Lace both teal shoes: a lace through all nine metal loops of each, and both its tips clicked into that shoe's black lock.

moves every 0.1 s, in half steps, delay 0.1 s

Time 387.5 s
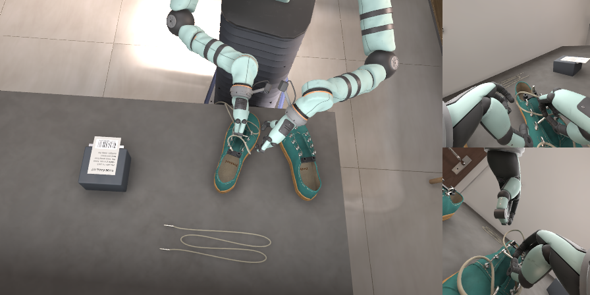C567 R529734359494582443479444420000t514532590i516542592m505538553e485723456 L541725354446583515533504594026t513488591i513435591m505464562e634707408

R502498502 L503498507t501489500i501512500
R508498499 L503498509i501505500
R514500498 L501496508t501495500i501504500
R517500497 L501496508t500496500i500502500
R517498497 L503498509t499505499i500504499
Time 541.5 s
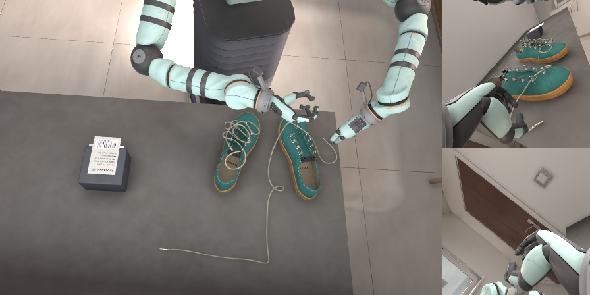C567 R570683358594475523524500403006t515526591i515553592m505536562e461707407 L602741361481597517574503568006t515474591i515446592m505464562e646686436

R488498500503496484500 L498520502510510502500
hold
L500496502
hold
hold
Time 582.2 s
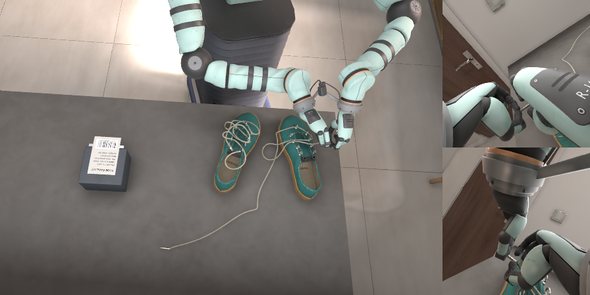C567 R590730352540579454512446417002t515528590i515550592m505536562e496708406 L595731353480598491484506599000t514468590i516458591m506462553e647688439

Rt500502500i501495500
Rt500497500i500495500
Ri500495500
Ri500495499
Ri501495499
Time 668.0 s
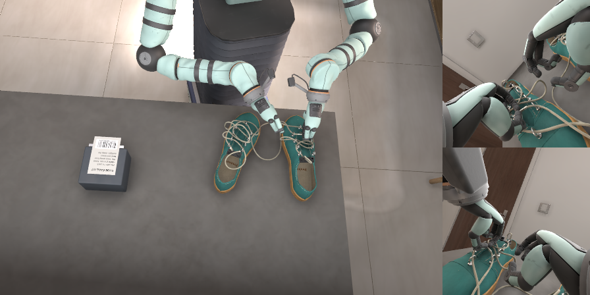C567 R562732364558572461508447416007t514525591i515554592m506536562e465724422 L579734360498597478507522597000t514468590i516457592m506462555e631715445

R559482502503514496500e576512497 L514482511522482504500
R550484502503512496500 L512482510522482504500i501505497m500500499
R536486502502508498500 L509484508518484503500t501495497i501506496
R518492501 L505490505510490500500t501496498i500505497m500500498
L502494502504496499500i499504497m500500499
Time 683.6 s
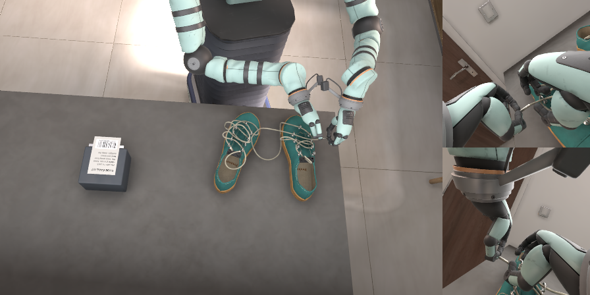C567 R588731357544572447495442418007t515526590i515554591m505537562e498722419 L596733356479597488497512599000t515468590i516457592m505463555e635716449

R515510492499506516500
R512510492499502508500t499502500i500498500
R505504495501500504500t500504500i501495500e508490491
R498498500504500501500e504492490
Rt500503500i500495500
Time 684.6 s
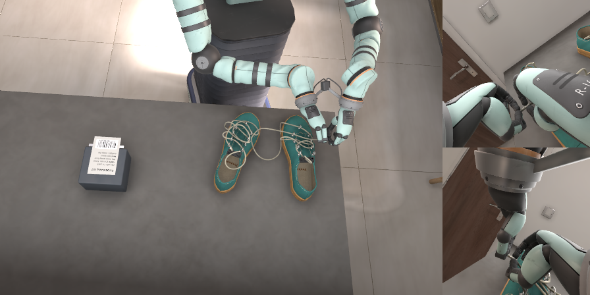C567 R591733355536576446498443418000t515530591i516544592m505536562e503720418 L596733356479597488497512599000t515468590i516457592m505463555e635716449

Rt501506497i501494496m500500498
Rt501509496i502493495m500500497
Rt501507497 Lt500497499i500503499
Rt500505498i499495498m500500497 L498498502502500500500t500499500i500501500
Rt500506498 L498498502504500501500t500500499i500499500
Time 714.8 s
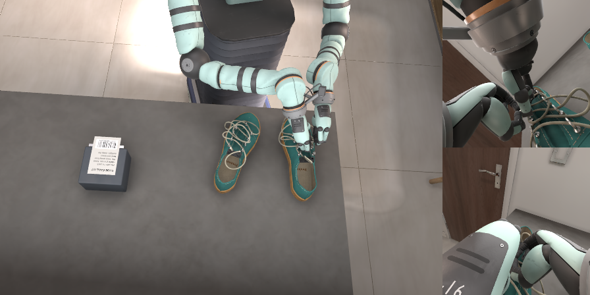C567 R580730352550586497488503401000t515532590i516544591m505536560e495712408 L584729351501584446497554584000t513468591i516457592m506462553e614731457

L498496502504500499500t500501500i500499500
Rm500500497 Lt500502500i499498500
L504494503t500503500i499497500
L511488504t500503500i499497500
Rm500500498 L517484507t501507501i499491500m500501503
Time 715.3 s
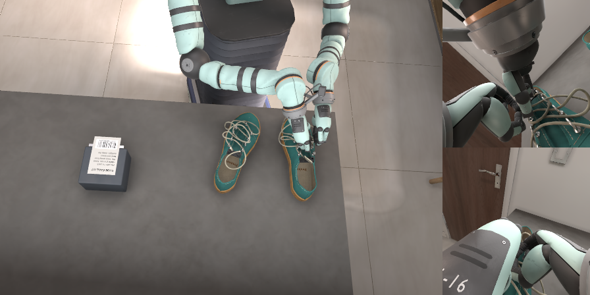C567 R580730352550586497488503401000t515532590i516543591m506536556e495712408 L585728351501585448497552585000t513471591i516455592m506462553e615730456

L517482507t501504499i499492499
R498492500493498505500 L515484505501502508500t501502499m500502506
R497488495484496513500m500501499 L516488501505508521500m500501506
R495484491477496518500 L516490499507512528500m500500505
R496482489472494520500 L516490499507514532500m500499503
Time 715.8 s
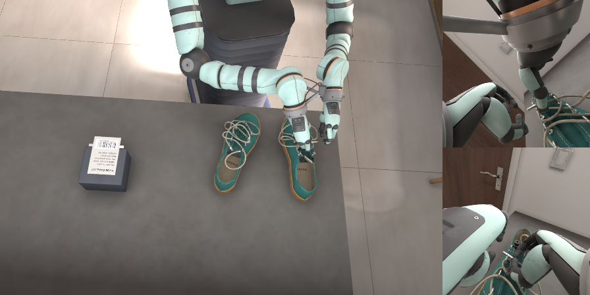C567 R579729351544589490490494401000t515532590i516543591m506537554e495711407 L589725352490586450495550586007t514475590i515446592m506464560e621729456

R495482491472494520500 L516492499508514534500
R495486491474494520500 L516492499508514534500
R493490491474494522500 L516492499508514534500
R493492491472494522500e496484489 L515494496508514534500
R495496491472494520500 L513494494511514532500
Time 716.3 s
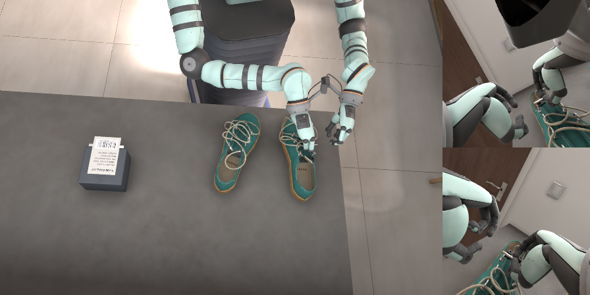C567 R577726347527591469499468405000t515532590i516543591m506537553e495707405 L593723351457581460493541591007t514475590i515446592m506463562e630724456

R495502491474494520500 L511496494513514531500
R495506491474494522500 L508500491517512529500
R495510493474494520500 L502502486522512526500
R495508495482494513500 L491506482526512515500
R494502499491498507500 L479510478528508501500
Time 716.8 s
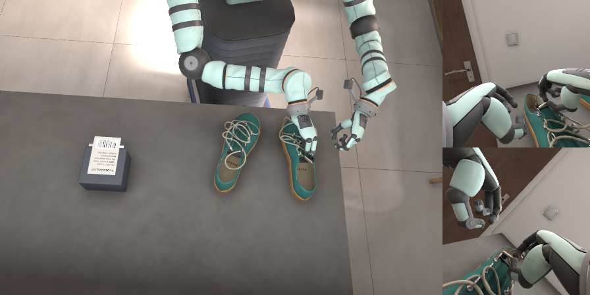C567 R576728344513585448513447416000t515532590i516543591m506537553e494706404 L595724349433572479495523597007t514475590i515446592m506463562e634717449

L471512479528506491500
L470512483525502484500
L478508488517500483500
hold
R500498502
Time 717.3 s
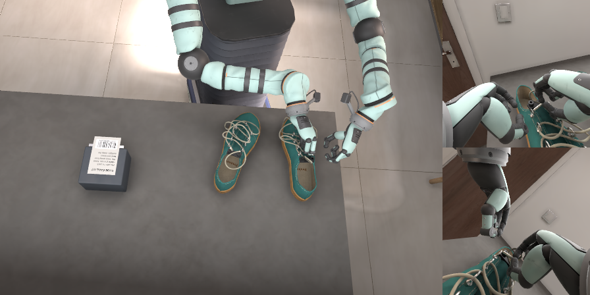C567 R576729343512584446514445418000t515532590i516543591m506537553e494706404 L589728344440580498500502600007t514475590i515446592m506463562e631709439

hold
R500496502 L500498502500500500500
L498498502
hold
hold
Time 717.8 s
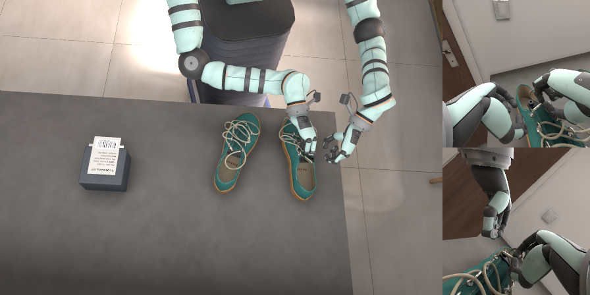C567 R576729343512584446514445417000t515532590i516543591m506537553e494706404 L589728344440580498500502600007t514475590i515446592m506463562e631709439

hold
L497496504
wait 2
R495496503497508506500
R493496505496514511500
R497500504496512511500
R500504502497508508500
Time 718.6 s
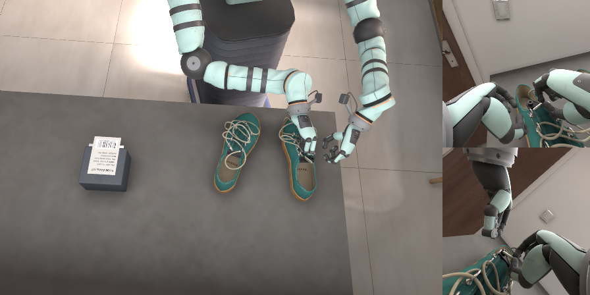C567 R575729344504583445512444418000t515532590i516543591m506537553e498707406 L589728344440580498500502600007t514475590i515446592m506463562e631709439

R500502502
R500500500500502500500 L498496502
R508500501
R516502503
R520502503
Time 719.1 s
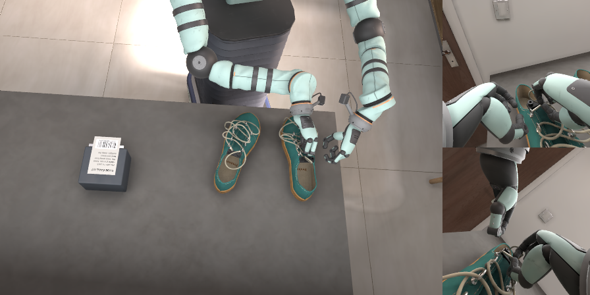C567 R576730343500583444510444418000t515532590i516543591m506537553e500707406 L589728344440580498500502600007t514475590i515446592m506463562e631709439

R518500503e519488497
R510498504
hold
R498496502
hold
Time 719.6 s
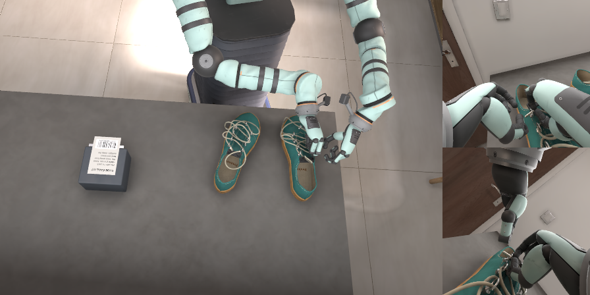C567 R580731343500583444510444418000t515532590i516543591m506537553e504706406 L589728344440580498500502600007t514475590i515446592m506463562e631709439

L495498503
L489506504490494496500
L481512505483490495500
L477514504486490498500
L480514501492494499500t500498500i500503500
L490508500498498498500t501496500i501505500
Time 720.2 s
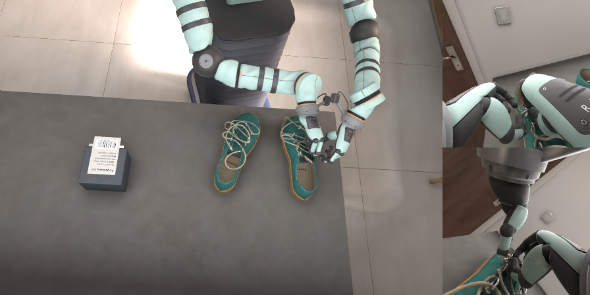C567 R580731344500583444510444418000t515532590i516543591m506537553e504706406 L585731344442581487494511599007t514475590i515446592m506463562e629714443

L496500501502502498500
L498498502502502500500i500505500
Li500505500
Lt500498500i501505500
Lt500497500i501505499
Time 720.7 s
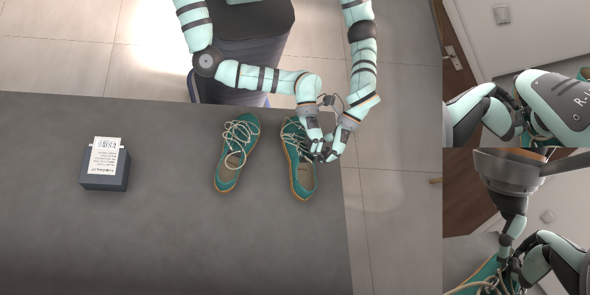C567 R580731343500583444510444418000t515532590i516543591m506537553e504706406 L584732344442581488494511599000t515471590i516454592m506463562e628714442

Lt500496500
Lt500501500i500501500
Lt500498498i500503498
Lm500500498
Rt501506497m500500499 Lt500496498i500504498m500500497
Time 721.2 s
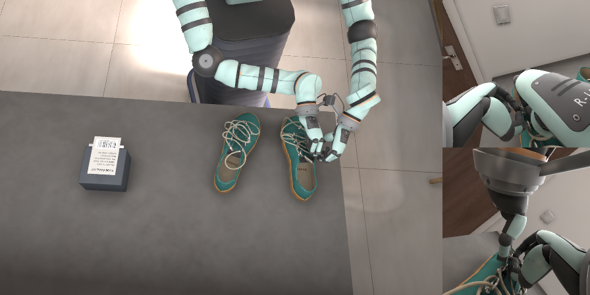C567 R580731343500583444510444418000t515532590i516543591m506537553e504706406 L584732344442581488494511599000t515469590i516457591m506463562e628714442

R498496502502500500500t501503498i501497498m500500501
R498496502504500501500t500498500i499504500m500499505 Lm500500497
Rt500494501i499509501m500499508 Li501504498
Rt500493501i498510501m500501506 Lt501495499m500500497
R499490506500500498500m500500502 Lt501494498i501505497
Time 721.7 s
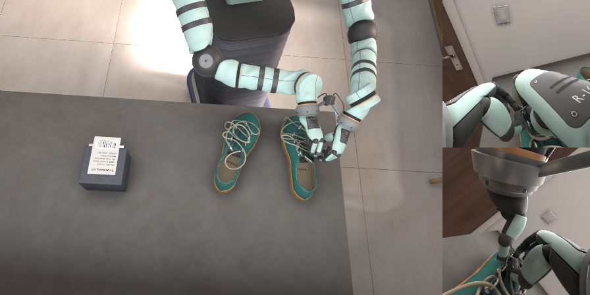C567 R580731344500584445510446417001t515529590i515549591m506536559e504706406 L584732344442581488494511599000t515469590i516457591m506463557e628714442

R500482512t500498500i500503500m500500502 Lm500500497
R502480513499500492500
R505482509499498484500 L500496502t500495498m500500498
R505488505499496480500 L511498504t500497499i500503499m500499499
R508492503499494480500 L522500504500500498500t500498499m500500501
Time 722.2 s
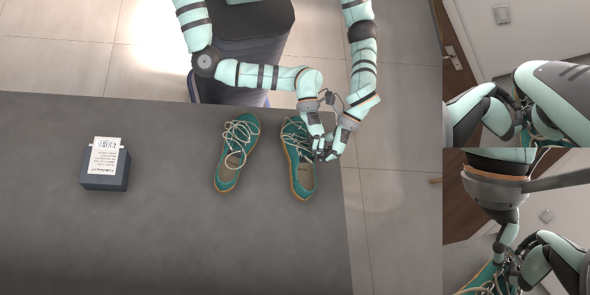C567 R581727346508583445507445417007t515526590i515554591m506537562e502707407 L585732344442581488494511599000t515469590i516457592m506463554e629714443

R508494501500494478500 L524498502501500492500
R506494501500496478500 L522492502500500486500m500500502
R506494501500496478500 L516488503500500478500
R508496503498494477500e489498496 L512486502501502470500
R508496503498494477500 L510482500501502468500
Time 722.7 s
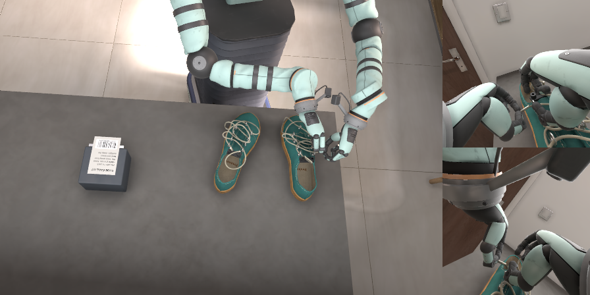C567 R585726346528579446499444417007t515526590i515554591m506537562e499708406 L591732344454588489496511599000t515469590i516457592m506463556e632711441

R506494501500496478500 L510482500501502470500
R506494501499496480500 L510484502501502472500t501497499i501503498
R506496501499496482500 L508486501500500474500t501496499
L506488501499500484500
R500496502 L502494502t500496498
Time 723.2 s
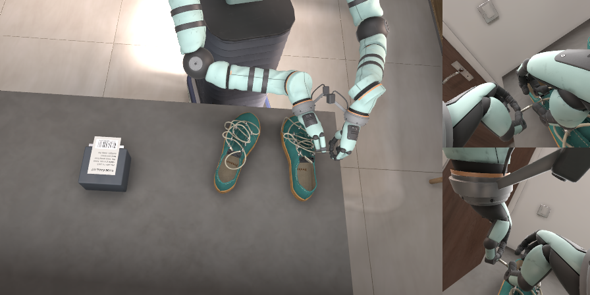C567 R587726345543573447492444417007t515526590i515554591m506537562e497709407 L595729344476597490499511599000t515469591i516457592m506463556e633707438

L499496504500500498500
Li500504497
L498498502t500497499i500503498
R500498502
R509506497502504502500 L498496502m500501501
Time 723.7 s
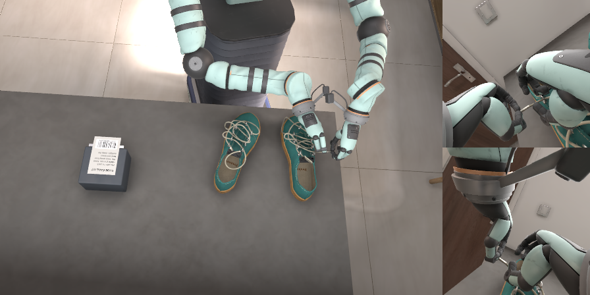C567 R587726345544572447492444417007t515526590i515554591m506537562e497709407 L595729344480597490500511599000t515469591i516457592m506463556e633706438

R515512494503510505500
R515512492503508505500
R514508492502504502500t500503500i500497500
R507504497502502500500t500505500i500495500
R500498500504500501500
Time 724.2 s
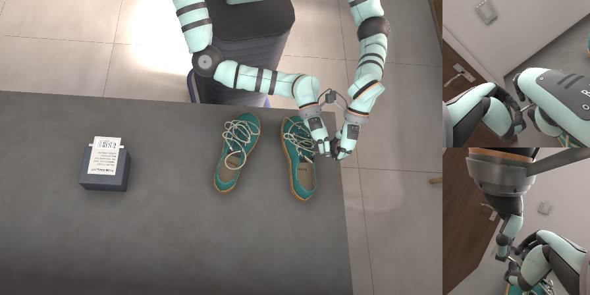C567 R591729343539575446489446417005t515527590i515552592m506537562e505708408 L595729344479597490500511599000t515469591i516457592m506464557e633706438

Ri500495500
Rt500502500i501495500
Rt500502500i501495500
Rt500498500i501495500
Rt500500499i500499499
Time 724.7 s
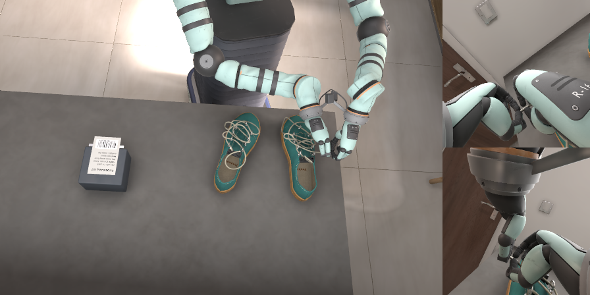C567 R591729343539576448489447416000t515531591i516545592m506537562e505708408 L595729344479597490500511599000t515468591i516457592m506464557e633706438

Rt500503497i500498497m500500498
Rt501507496i501496496m500500497
Rt501505498i501497498
Rt500503499i500498499
Rt500501500i500499500m500500501
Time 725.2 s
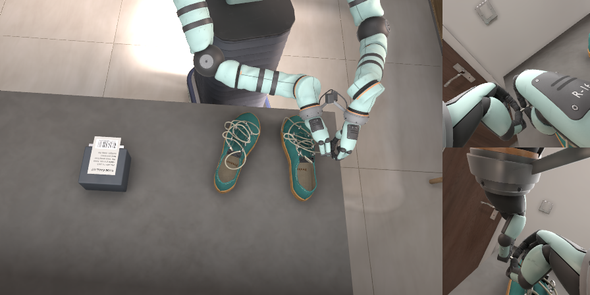C567 R591729343539576448489447416000t515531589i517544590m506537559e505708408 L595729344479597490500511599000t515468591i516457592m506464557e633706438

Rt500499500i500501500
Rt500498500
Rt500497500i499502500m500500501
Rt500497500i499503500
Rt500496500i499507500
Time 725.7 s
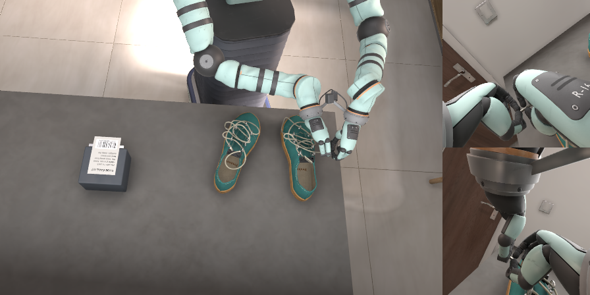C567 R591729343539576448489447416000t515529590i516545591m506537560e505708408 L595729344479597490500511599000t515468591i516457592m506464557e633706438

Ri499507501m500500501
Rt500498501
hold
R498498502m499500501
R498500502
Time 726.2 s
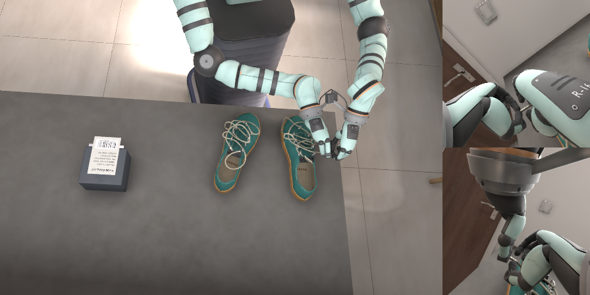C567 R591729343539576448489447416006t515526590i515553591m505537562e505708408 L595729344479597490500511599000t515468591i516457592m506464557e633706438

R498500500m500500501
hold
hold
Rt500503500i500497500
Rt500505500i500495500
Ri501495500
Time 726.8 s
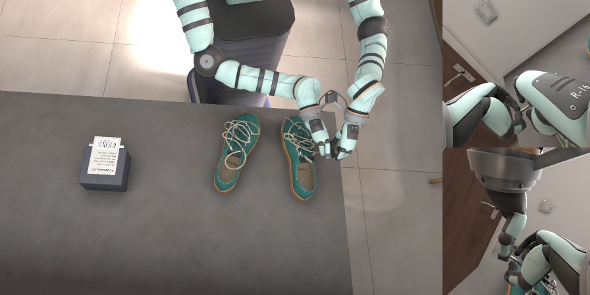C567 R591730343539576448489447416004t515527590i515551592m506536562e505708408 L595729344479597490500511599000t515468591i516457592m506464557e633706438

Rt500503500i501495500
Rt500502500i501495500
Rt500497500i500495500
Rt500499499i500499499
Rt500503498i500498498m500500498
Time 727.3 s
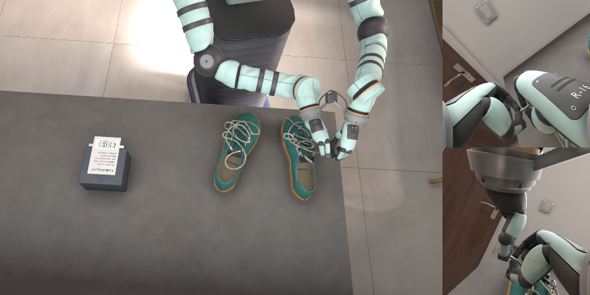C567 R591730343539576448489447416000t515528591i516544592m506536562e505708408 L595729344479597490500511599000t515468591i516457592m506464557e633706438

Rt501507496i501496496m500500497
Rt501507497i501495497
Rt501507497i501494497m500500497
Rm500500497
hold
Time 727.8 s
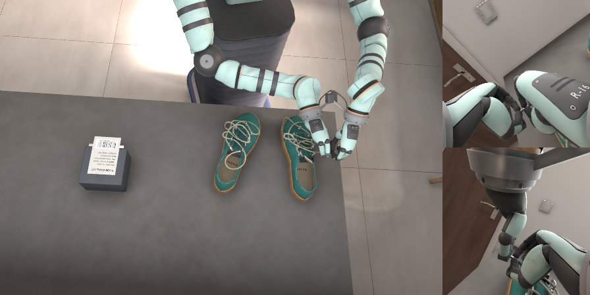C567 R591730343539576448489447416000t515532589i516543591m506537558e505708408 L595729344479597490500511599000t515468591i516457592m506464557e633706438

Ri501494497m500500497
hold
Lt501498499
Rt501507498m500500498 L498496502502500500500t500499500i500501500
L498496502504500501500t500501500i500499500
Lt500502500
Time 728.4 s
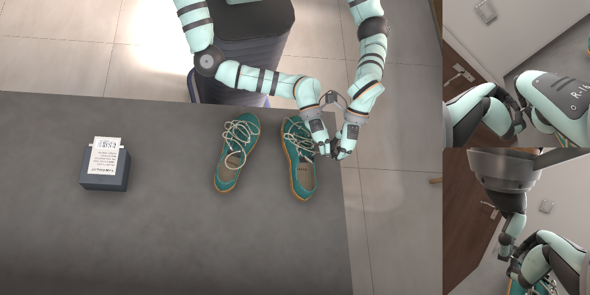C567 R591730343539576448489447416000t515532590i516543591m506537555e505708408 L595729344479597491500510600000t515469591i516457593m506464557e632706438

Rt501507497m500501499 L500494502t500503500i500498500
Rt501506497m500501499 L510486504t500503500i500497500
Rt501505498i501495498 L521476506500502500500t500505500i499493500m500500501
L534480516499510504500t500505500i499492500m500500503
L544492528499518508500t500502500m500500504
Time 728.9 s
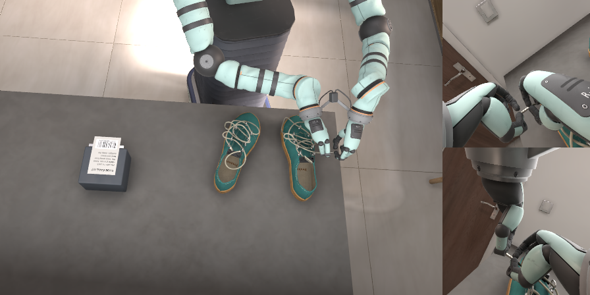C567 R591730343539576448489447416000t515532590i516543591m506538553e505708408 L599726345478597492502509600003t515473591i515451592m506464557e636705439

Rt501506497i501495497 L540498529498520510500m499500504
Rt501505497 L529500523499516508500i500499499
R500484502500500498500i500496497 L514500515499508506500
R502472502499500496500i500495497 Lm500500501
R502466502500498490500t501506497
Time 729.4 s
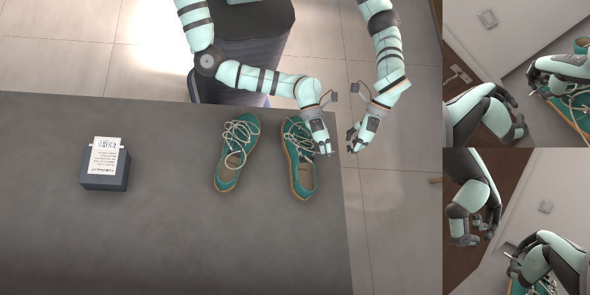C567 R592729343539576448489447416000t515532590i516543591m506538553e505708408 L607726350471596493514511598007t515474591i515447592m505464562e642706444

R502464502498496486500e490490488
R502462502497494479500
R502462502498494473500t501507497i502494496
R500462502497492471500i502493496
R500462500497492469500
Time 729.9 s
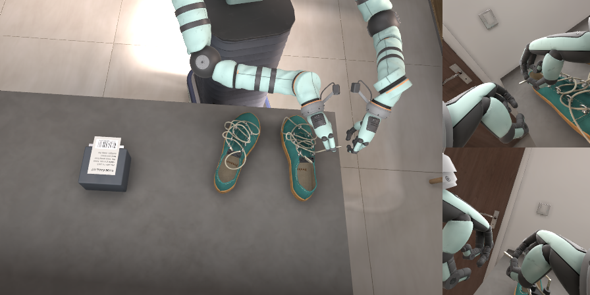C567 R593719343555566449483449416000t515533590i519543591m506538553e501707406 L607726350471595493514511598007t515474591i515447591m505464562e642706445

R500462502497492467500t500505497i498495497
R502464502497492469500t501506497m500500501
R502466502497494471500i501494496e490498498
R500470502496494475500t501507496i501493495
R500480502498496486500
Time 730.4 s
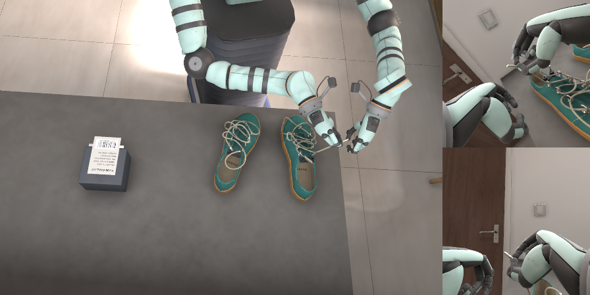C567 R595709343575546452475453415000t514532590i516543592m506538554e497708406 L607726350471595493514511598007t515474591i515447591m505464562e642705445

R500492502499498494500t501508496i501492495m500500499
Rt501507496i497494496
Rt501504498i497497498m500500501
hold
R498498502502502500500t502504498m500499503 L498494502
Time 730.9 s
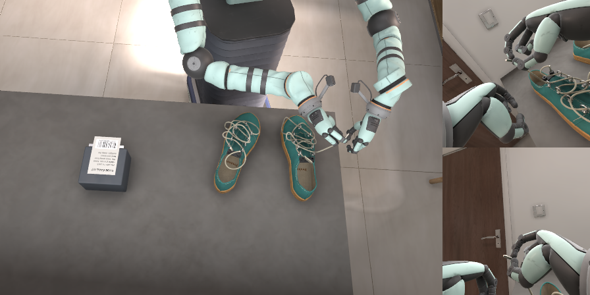C567 R595707343577542453474454415000t514532590i519542591m506538553e497708406 L607726350471595494514511598007t515474591i515447591m505464562e642706445

R499502504510512504500 L498478500504492499500
R501506504517520507500t502506497i501495497m500500501 L500460498509482497500
R501508504521524510500m500500499 L498448498513476494500
R501510504521526510500i501494497m500501498 L494444497514474490500
R501510504521526510500 L490450496513476486500
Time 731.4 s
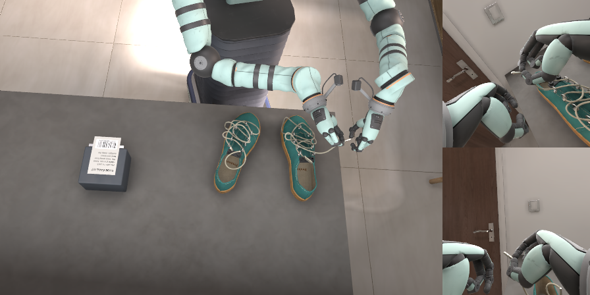C567 R596710344567553448463463415000t514532591i516543592m506537555e506710410 L607718349474597497500503600007t515474591i515447591m505464562e642698439

R501508504519524509500m500501498 L490458496513476482500
R501504504511514504500 L489464496514478478500
L485470495513480474500
R496496501500502500500 L483474495513480474500
L483476495513480472500
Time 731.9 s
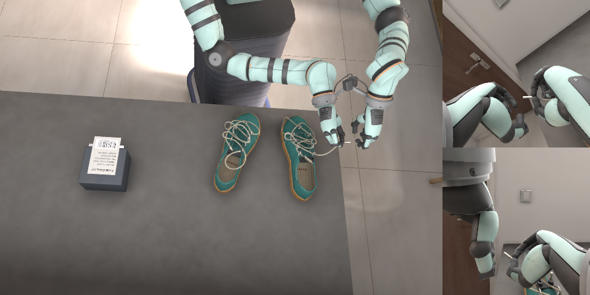C567 R596712344558562447454471416000t514532591i516543592m506538553e513709413 L605710348491600504480494598007t515474591i515447591m505464562e637690431

R497496504 L484480497511482469500
L484482497511484469500
L484484497511486471500
L484486497510486475500
L490492500507492485500
